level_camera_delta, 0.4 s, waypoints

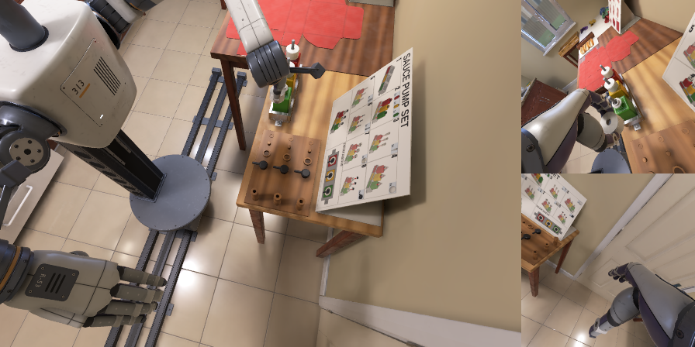R -229 432 14, 0 100 0, 97 0 -23, 96, tips 15 -12 123, 21 106 124, 4 106 125, -13 107 122, -28 104 102. L 29 586 507, 0 100 0, -11 0 -99, 36, tips 15 -21 124, 24 -71 126, 6 -72 125, -10 -41 57, -22 -41 51. Base. Camera 1626, -3 92 40, 100 3 0

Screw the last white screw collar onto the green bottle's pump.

R499500500t500500500 L519488568501447500485t502484497i499509498m500506498r499499499l500500499 B500500500
